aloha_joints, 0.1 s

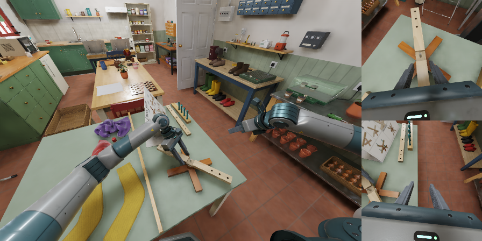R joints 43 78 -43 135 -122 71 48, 543 -389 223, 58 8 -81, 14 -99 0, 54. L joints 54 10 -61 90 -100 91 -59, 512 -104 80, -32 -41 -86, -79 61 0, 53. Torso joints 727. Base. Head -10 40. Camera 139 -17 681, 75 -13 -65, -17 -98 0
[0.943, 0.180, -1.071, 1.565, -1.744, 1.595, -1.027, 0.41, 0.751, 1.368, -0.748, 2.361, -2.126, 1.246, 0.834, 0.42, 0.727, 0.000, 0.000, 0.000, -0.174, 0.699]

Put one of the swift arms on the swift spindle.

[0.941, 0.183, -1.073, 1.573, -1.750, 1.592, -1.025, 0.46, 0.751, 1.368, -0.748, 2.361, -2.126, 1.246, 0.834, 0.42, 0.727, 0.000, 0.000, 0.000, -0.175, 0.698]
